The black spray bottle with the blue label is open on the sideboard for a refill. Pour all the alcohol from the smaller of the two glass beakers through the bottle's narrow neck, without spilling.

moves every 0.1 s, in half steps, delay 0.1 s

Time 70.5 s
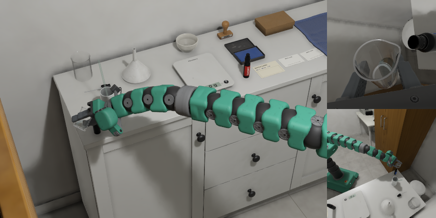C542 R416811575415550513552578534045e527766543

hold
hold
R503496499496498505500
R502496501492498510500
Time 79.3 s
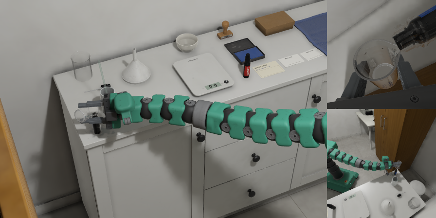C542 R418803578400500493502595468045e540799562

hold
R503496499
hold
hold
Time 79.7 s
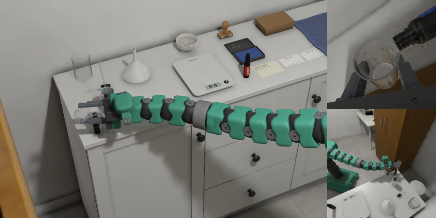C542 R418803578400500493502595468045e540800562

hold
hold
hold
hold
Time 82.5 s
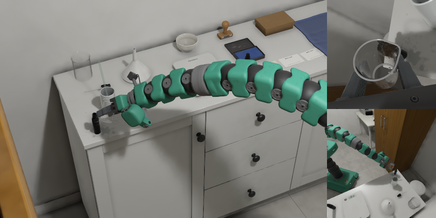C542 R439809584421558517554554564045e538743548

R580516564523476489500
R579522568524476491500
R573522566526476492500
R571522566526476492500
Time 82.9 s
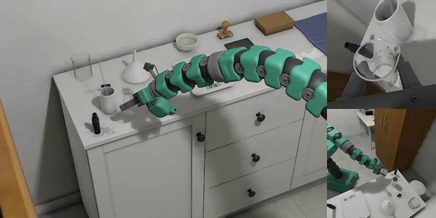C542 R456814597422561514544537582045e549740560

R567522564527476494500
R560524560528476497500
R553528551528478497500
R542526544527484496500
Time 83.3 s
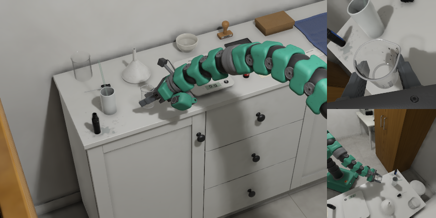C542 R470820611422562512528517595045e559743571

R530522535523488499500
R520520521517492499500e511530499
R518520516511496499500
R512520508
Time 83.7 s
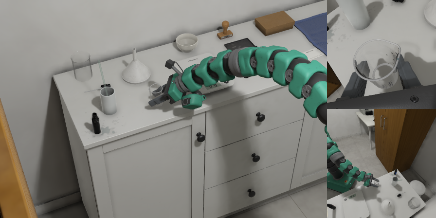C542 R476825617422561515519501598045e564749574

R508518503
R503508499
R502500501
hold
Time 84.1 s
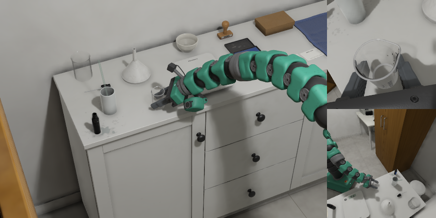C542 R477829618422561515519500598045e564753574

hold
R502496501500500500527
hold
hold
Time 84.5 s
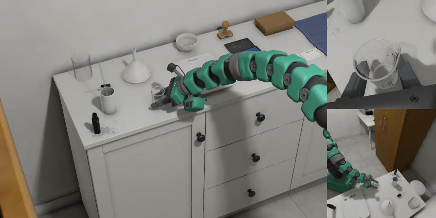C542 R477829618422561515519500598046e564753574

hold
R503496499
R516486497
R534470494
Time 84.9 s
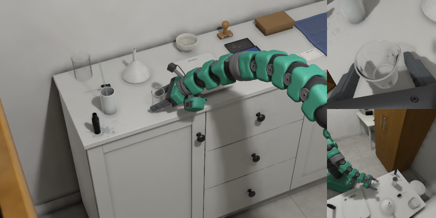C542 R478829618422561515519500598072e564753574

R547456490
R554446490500498500518
R558436490
R559432492500500500520
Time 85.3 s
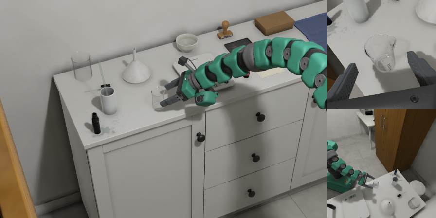C542 R488819616422560515519500598090e575743576

R554434488
R549436493500500500507
R538450494
R528458497
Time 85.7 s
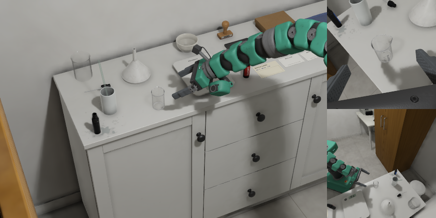C542 R499805614421560516520500598110e589729578

R516478497499498497500
hold
hold
hold
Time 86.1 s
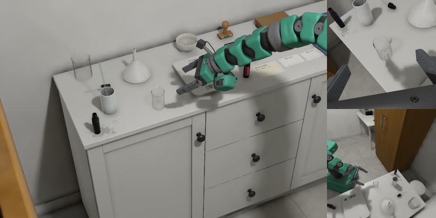C542 R502801613422561515519500598110e593723577

hold
hold
hold
hold
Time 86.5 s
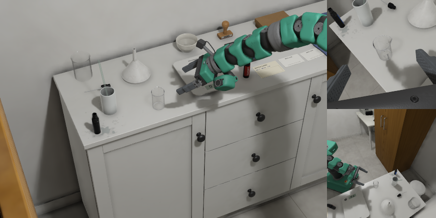C542 R502801613422561515519500598110e593724577

hold
hold
hold
hold
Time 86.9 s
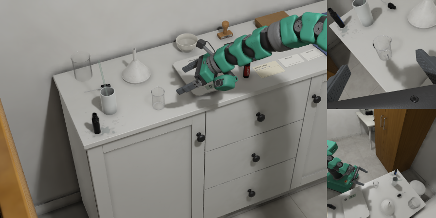C542 R502801614422561515519500598110e593724577

hold
hold
hold
hold
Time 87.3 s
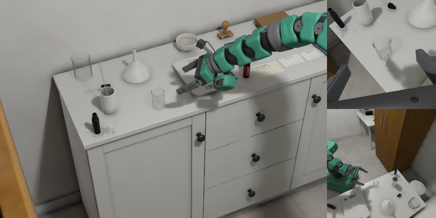C542 R502801614422561515519500598110e593724577

hold
hold
hold
hold
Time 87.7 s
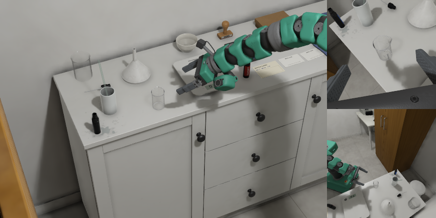C542 R502801614422561515519500598110e593724577

done
